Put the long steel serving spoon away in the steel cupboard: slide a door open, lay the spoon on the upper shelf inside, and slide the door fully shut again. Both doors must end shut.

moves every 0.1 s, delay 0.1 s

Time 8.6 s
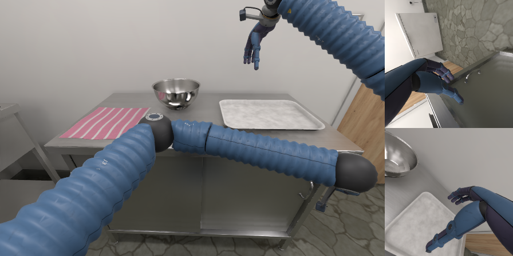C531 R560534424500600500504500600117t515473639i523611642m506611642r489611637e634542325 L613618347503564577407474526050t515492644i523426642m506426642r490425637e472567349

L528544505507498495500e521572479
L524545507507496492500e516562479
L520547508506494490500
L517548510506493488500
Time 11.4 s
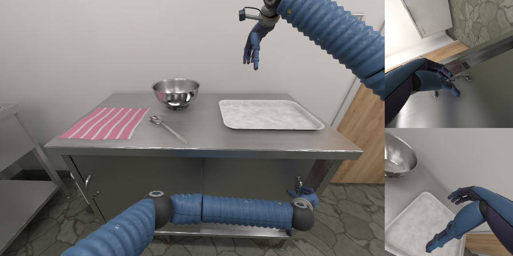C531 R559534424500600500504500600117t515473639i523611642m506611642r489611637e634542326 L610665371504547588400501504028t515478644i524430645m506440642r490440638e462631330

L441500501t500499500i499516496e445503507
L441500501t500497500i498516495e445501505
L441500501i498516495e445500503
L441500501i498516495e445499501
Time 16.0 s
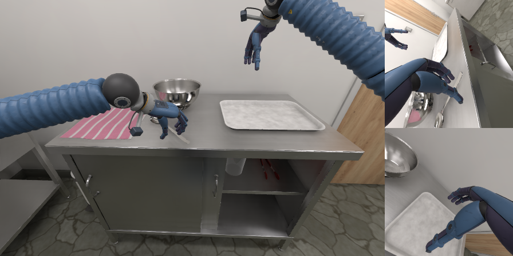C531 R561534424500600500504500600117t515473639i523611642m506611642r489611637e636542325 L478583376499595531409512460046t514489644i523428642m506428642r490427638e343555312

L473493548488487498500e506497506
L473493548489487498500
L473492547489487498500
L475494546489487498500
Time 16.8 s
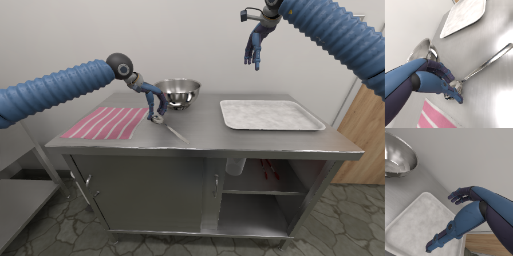C531 R561534424500600500504500600117t515473639i523611642m506611642r489611637e636542325 L459583411500600499428500431046t514489644i523428642m506428642r490427638e349554318

L502506502
hold
hold
hold
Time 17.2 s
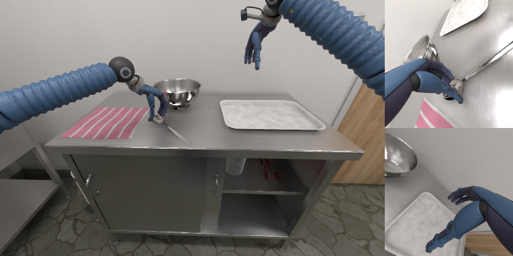C531 R561533424500600500504500600117t515473639i523611642m506611642r489611637e636542325 L459586413500600500428500431046t514489644i523428642m506428642r490427638e350555319

hold
hold
L500497499
L501496498
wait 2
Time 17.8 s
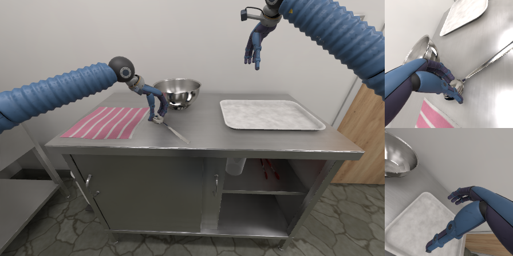C531 R561534424500600500504500600117t515473639i523611642m506611642r489611637e636542325 L459586412500600500428500431046t514489644i523428642m506428642r490427638e350555319

hold
L503499504
L505500509
L507503512
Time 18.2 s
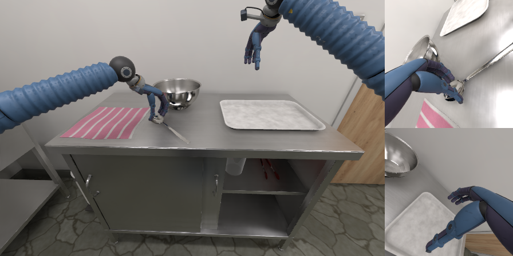C531 R561533424500600500504500600117t515473639i523611642m506611642r489611637e636542325 L460586414500600500428500431046t514489644i523428642m506428642r490427638e350555319

L507506513500501500500
L506510510
L504512507
L503511504
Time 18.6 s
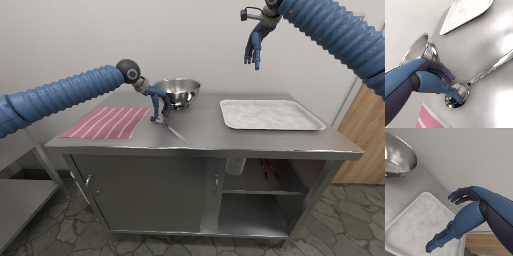C531 R561534424500600500504500600117t515473639i523611642m506611642r489611637e636542325 L462591419500600500427500431046t514489644i523428642m506428642r490427638e355558323

L502508503
hold
L500500500
Le502499502
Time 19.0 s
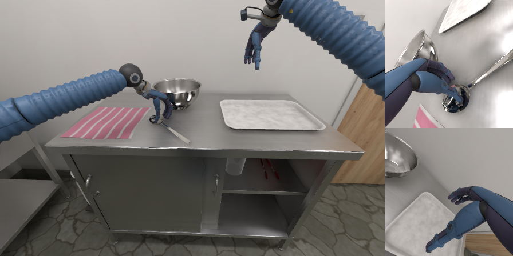C531 R561533424500600500504500600117t515473639i523611642m506611642r489611637e636542325 L463593420500600500427500431046t515490644i523428642m506428642r490427638e355559324

hold
Lt500499500
Li500501501m500502500r500502500
Lt500496500i500504501m500506500r500505500
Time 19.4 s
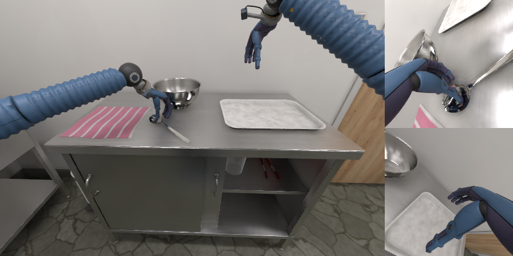C531 R561533424500600500504500600117t515473639i523611642m506611642r489611637e636542325 L463593420500600500427500431047t515490644i523428642m506428642r490427638e355557324

Lt500495500i500505500r500505500
Lt500495500i500506499m500506499r500505500
Lt500495501i500506500m500506500r500505500
Lt500495500i500505500m500505500r500505500
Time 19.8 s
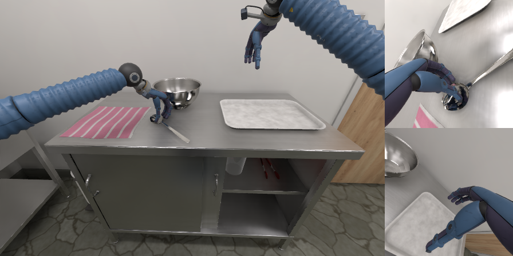C531 R561533424500600500504500600117t515473639i523611642m506611642r489611637e636542325 L463593420500600500427500431035t515486644i523435642m506435642r490434638e355558324

Lt500495500i500505500m500505500r500505500
Lt500495500i500505500m500505500r500505500
Lt500495500i500505500m500505500r500505500
Lt500495500i500505500m500505500r500505500
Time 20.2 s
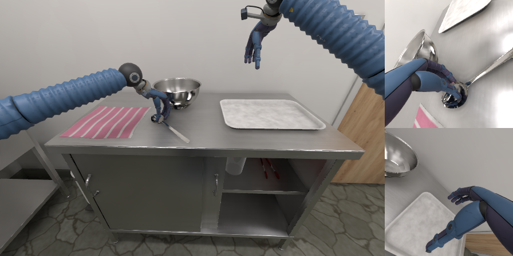C531 R561533424500600500504500600117t515473639i523611642m506611642r489611637e636542325 L463593420500600500427500431024t515481644i523442642m506442642r490440638e355558324

Lt500495500i500505500m500505500r500505500
Lt500495500i500505500m500500499r500505500
Lt500495500i500503500r500505500
Li499500499r500501500
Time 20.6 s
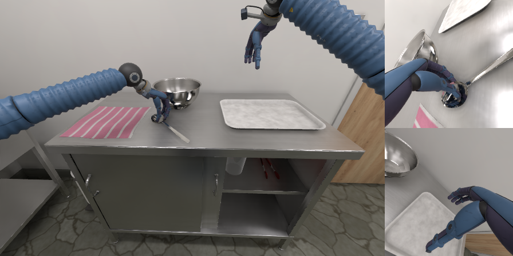C531 R561533424500600500504500600117t515473639i523611642m506611642r489611637e636542325 L463593420500600500427500431018t514479644i524447643m506444642r490447638e355557324

Lt500495500
hold
Lt500495500r500500499
hold
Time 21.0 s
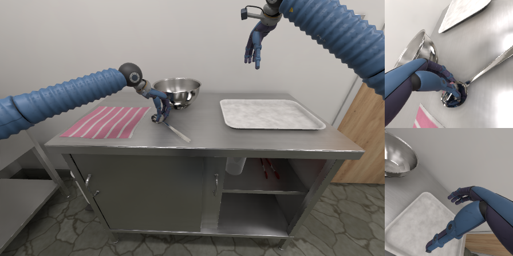C531 R561533424500600500504500600117t515473639i523611642m506611642r489611637e636542325 L463593420500600500427500431018t514478644i523445642m506443642r490446638e355557324

Li501500500
Lt501495500
hold
Li499500500
L501499499t500495500
hold
Lt500499500m500499500
Lt501484500i499508497m500504499r500502499
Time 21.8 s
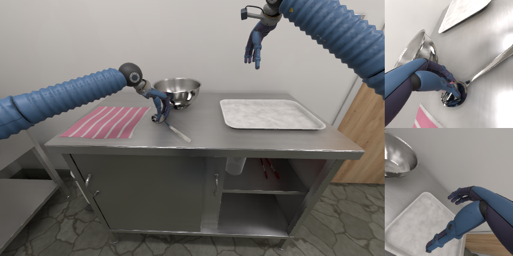C531 R561533424500600500504500600117t515473639i523611642m506611642r489611637e636542325 L463593420500600500427500431018t514477644i523444642m506443642r490445638e355557324

Lt502467497i497516493m500509496r500504498
Lt504454493i496521490m500512495r500506498
hold
Lt505458491i498521490m499511496
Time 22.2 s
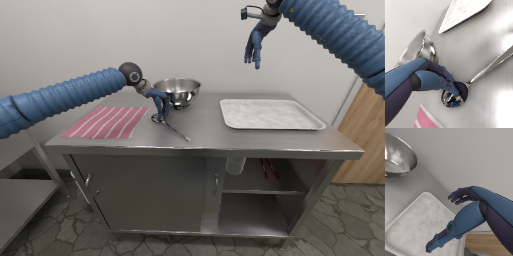C531 R561533424500600500504500600117t515473639i523611642m506611642r489611637e636542325 L463592420500600500427500431007t513470644i521448641m506446641r489447636e355557324

L501503500t506458491r501504499
L500499498
L499494495t506460492m500510495r500505498
L497487491
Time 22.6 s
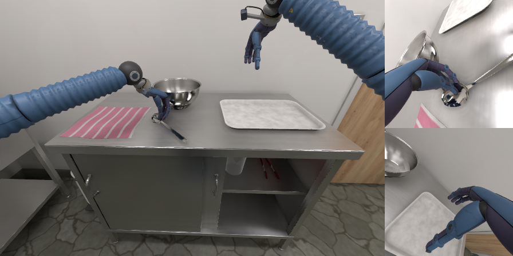C531 R561533424500600500504500600117t515473639i523611642m506611642r489611637e636542325 L463591420499600499427499431000t512466644i529454640m505448641r490448637e355557324

L497480488r500506497
L497476486
L498478486t508462491i490517490m499511494r501507497
L498484489
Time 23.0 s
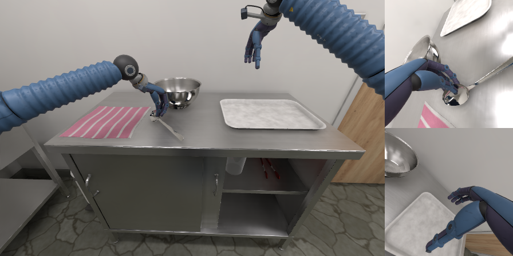C531 R561533424500600500504500600117t515473639i523611642m506611642r489611637e636542325 L461585416500600500427500431000t512465644i529454640m506448641r489448637e353555321

L499489493
Lt509463492r500503499
L500496498
hold
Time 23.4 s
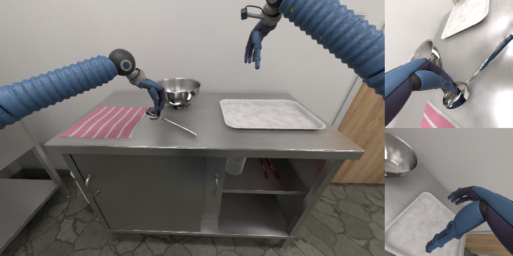C531 R561533424500600500504500600117t515473639i523611642m506611642r489611637e636542325 L461580413500600500427500431000t513463644i517448642m505449640r490453635e351553320

hold
L504497491501501498500t506465492i502524488r500500501e498501498
L508497482502503495500e492505493
L512496470504506492500e487509488
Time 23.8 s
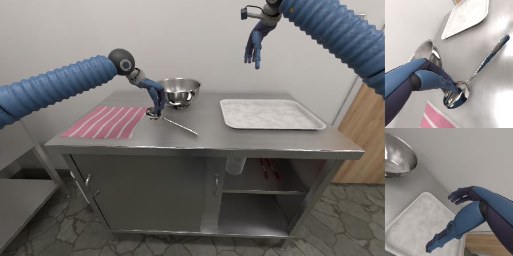C531 R561533424500600500504500600117t515473639i523611642m506611642r489611637e636542325 L461580412501600500427501432000t514463644i518448642m505449640r490453635e351553319

L516496461505508490500t505465492i499525487r500502499
L519493454506509487500
L520495450507510486500
L521495449507510486500e482517479
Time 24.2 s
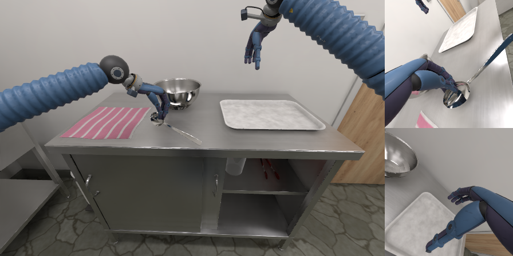C531 R561533424500600500504500600117t515473639i523611642m506611642r489611637e636542325 L470579395518598508421520442000t514463644i519448642m505449641r490453636e341560310

L522495449506510486500t504465492i499525486e482515479
L522498450506510485500e485517480
L523502451506509484500e487521481
L524507453506509484500e489523483
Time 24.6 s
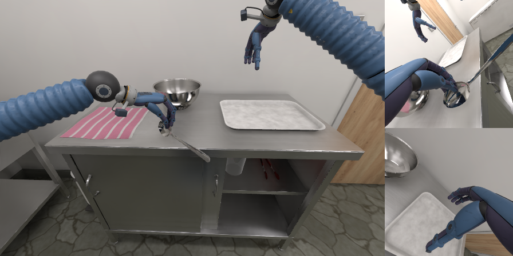C531 R561534424500600500504500600117t515473639i523611642m506611642r489611637e636542325 L478578377537592514419539455000t514463645i520448642m505449641r490453636e335564303

L524514455506508484500e490526484
L524522458505507483500t503465491e494530486
R501498499 L525528461504506482500e498532489
L525535466504504482500
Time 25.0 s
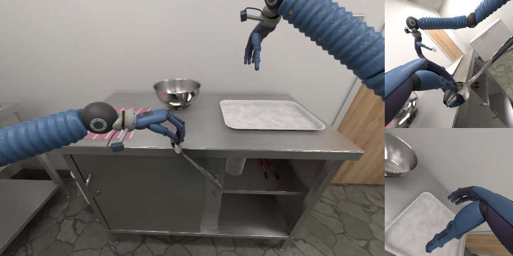C531 R561534424500600500504500600117t515473639i523611642m506611642r489611637e636542325 L489583358559579516427560469000t514463644i521449642m505449641r490453636e331574295

L524539471503503483500
L522536478502502486500
L520531484501501490500e512546497
L519528486500500491500e516548496
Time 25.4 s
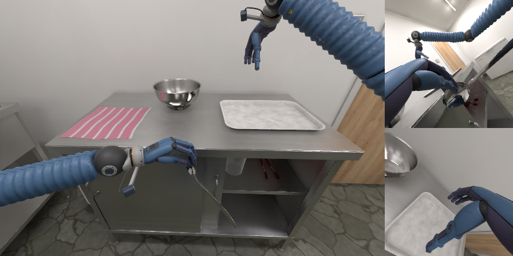C531 R561534424500600500504500600117t515473639i523611642m506611642r489611637e636542325 L501599346578561517444579475000t513463644i521449642m505449641r490452636e333597291

L519526490500499493500
L520526493499498495500
L519524496499497496500e524556489
L522526498498496496500e529557487
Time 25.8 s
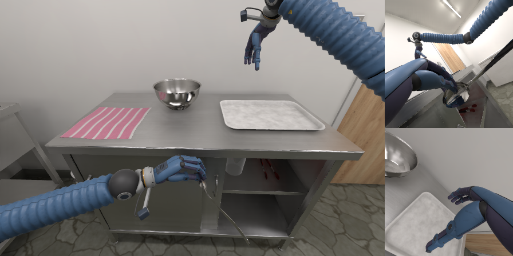C531 R561534424500600500504500600117t515473639i523611642m506611642r489611637e636542325 L509611342583554518452583474000t513463644i521449642m505449641r490452636e342621286

L529530502497494498500e542569483
L535533506495491500500e556579479
L537533513494488504500t503465492r500502499e567579478
L539530518492487506500e575571480
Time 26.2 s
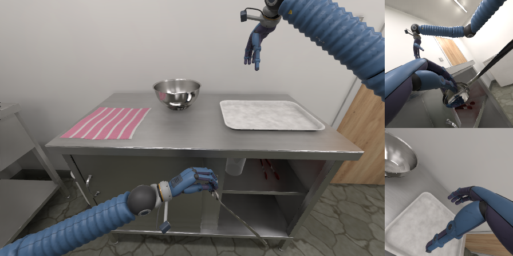C531 R561534424500600500504500600117t515473639i523611642m506611642r489611637e636543325 L519623344582552522456583466000t513463644i521449642m505449641r490452636e356644280

L540527521492486508500
L540526522492486509500
L539526524491486510500
L539525525491485510500
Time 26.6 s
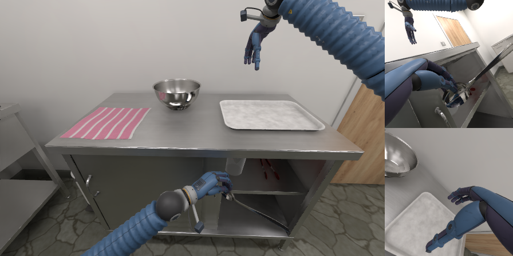C531 R561534424500600500504500600117t515473639i523611642m506611642r489611637e636542325 L535636353571564530456573448000t513463644i521449642m505449641r490452637e388670273

L539525524491485510500
L540525523491486510500e570512506
L540525524491486510500e558501519
L540525525492486510500e553494524
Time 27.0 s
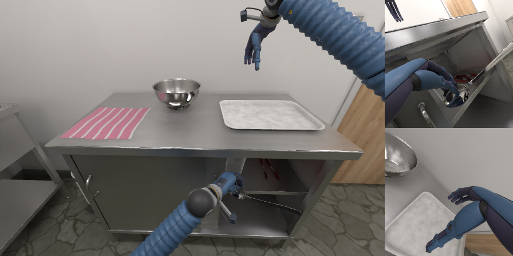C531 R561534424500600500504500600117t515473639i523611642m506611642r489611637e635542325 L551649364555577533459559430000t513463644i521449642m505449641r490452637e420680272

L539525525492486510500e550490528
L539524525491486510500e553488524
L537523525492487509500e552485525
L533520526493490508500e536477537
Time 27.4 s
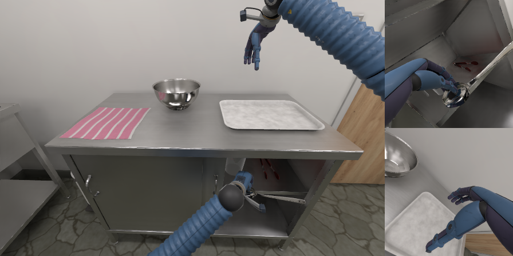C531 R560534424500600500504500600117t515473639i523611642m506611642r489611637e635542325 L567662375537588531468543416000t513463644i521449642m505449641r490452637e442677282

L525516526494493507500e516470548
L517512527496496505500t502465492i497525486m501510495e505466551
L512509527497498504500e499465549
L508508527497499503500e500468542
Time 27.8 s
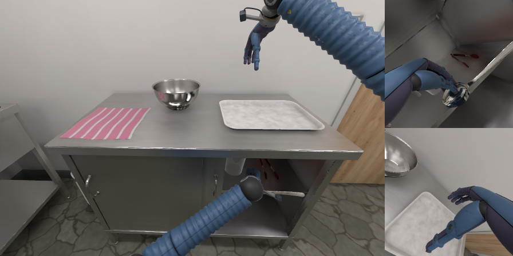C531 R560534424500600500504500600117t515473639i523611642m506611642r489611637e634542325 L577671386524593526474532409000t513463644i521449642m506449641r490451637e451665299

L506506525497500503500e505473531
L505506520497501503500e506478523
L504505513497501502500e505481518
L502505508497500502500e503485515
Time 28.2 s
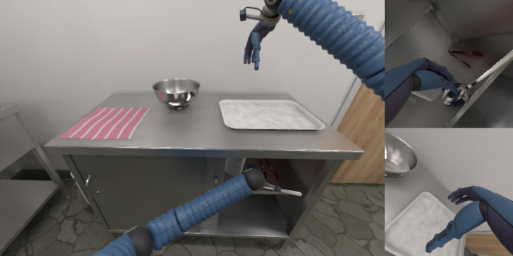C531 R560534424500600500504500600117t515473639i523611642m506611642r489611637e635542325 L581675396519596522473527408000t513464644i523451641m507448641r489450637e452654313

L501503504498500502500e502487513
L500502502498500502500e502490510
L499500501e502494505
Lt503465492m499509494r500505498
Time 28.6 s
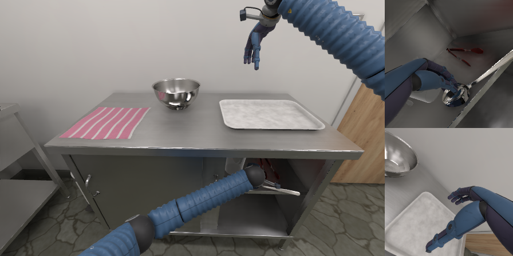C531 R560534424500600500504500600117t515473639i523611642m506611642r489611637e635542325 L581677398516597519472523407000t513464644i523451641m507448641r489450637e452648319

hold
hold
L499498500501498500500e502497502
L498498500501495500500e502494505
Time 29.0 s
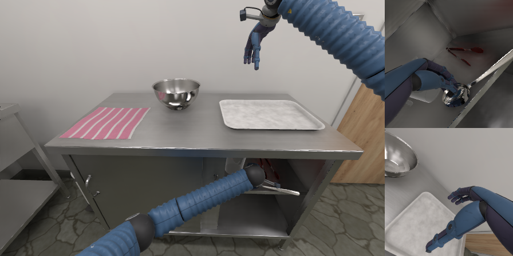C531 R560534424500600500504500600117t515473639i523611642m506611642r489611637e635542325 L581678399515597518472522406000t513464644i523451641m507448641r489450637e452647319

L498497500501492501500t504465492i495524485r501506497e504490508
L498497500502489501500e506487511
L498498500502489501500e507484512
L497498500502489501500e507484512
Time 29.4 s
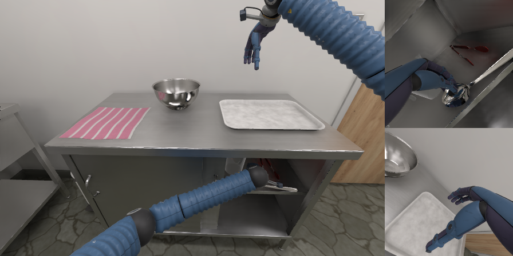C531 R560534424500600500504500600117t515473639i523611642m506611642r489611637e635542325 L580678399512597521483523404000t513464643i521450641m507448641r490451637e453643322

L498498500501492501500e507486509
L499498499500495501500e506490506
L499498499500497500500
hold
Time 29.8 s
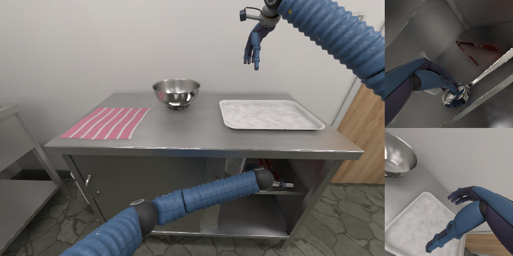C531 R560534424500600500504500600117t515473639i523611642m506611642r489611637e635542325 L580678399508597524494525403000t513464643i521450641m507449641r490451637e455638327

hold
hold
L499497499t504473496i498519489m499507496r500504498e501494504
Lt501491500i499507497m500502499r500501500e500490508
